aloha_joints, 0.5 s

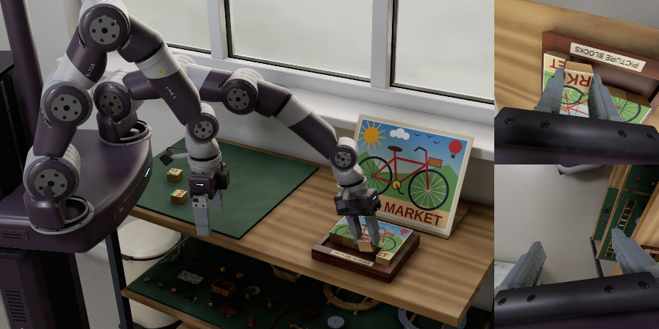R joints -22 20 1 131 0 28 22, 342 -75 251, 0 0 -100, 0 100 0, 94. L joints -3 71 15 43 8 36 66, 663 136 81, 26 -10 -96, -89 35 -28, 35. Torso joints 749. Base. Camera 739 -1333 1085, -21 85 -48, 98 21 -6
[-0.056, 1.245, 0.260, 0.744, 0.145, 0.624, 1.144, 0.37, -0.387, 0.352, 0.014, 2.283, -0.002, 0.492, 0.388, 1.00, 0.749, 0.000, 0.000, 0.000]

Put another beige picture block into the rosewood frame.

[-0.052, 1.322, 0.239, 0.691, 0.149, 0.619, 1.136, 0.29, -0.387, 0.352, 0.014, 2.283, -0.002, 0.493, 0.388, 1.00, 0.749, 0.000, 0.000, 0.000]
